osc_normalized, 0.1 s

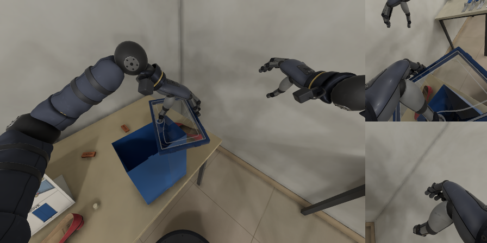R 569 -297 454, 62 16 -76, 74 20 65, 79, tips 15 0 124, 21 94 125, 4 94 126, -13 94 122, -28 95 107. L 466 6 384, -4 -5 -100, -28 96 -4, 96, tips 15 21 118, 21 -106 124, 4 -105 125, -12 -105 122, -27 -99 105. Base. Head 0 45. Camera 131 1 695, 71 0 -71, 0 -100 0

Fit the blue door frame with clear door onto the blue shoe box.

[-0.001, -0.004, 0.002, 0.000, 0.000, 0.000, -0.64, 0.000, 0.000, 0.000, 0.000, 0.000, 0.000, 0.000, 0.000, 0.000, 0.000, 0.000, 0.000, 0.000, 0.000, 0.000, 0.000, 0.000, 0.000, 0.000, 0.000, 0.000, -1.00, 0.000, 0.000, 0.000, 0.000, 0.000, 0.000, 0.000, 0.000, 0.000, 0.000, 0.000, 0.000, 0.000, 0.000, 0.000, -0.069, -0.001, 0.071, 0.000, 0.000]
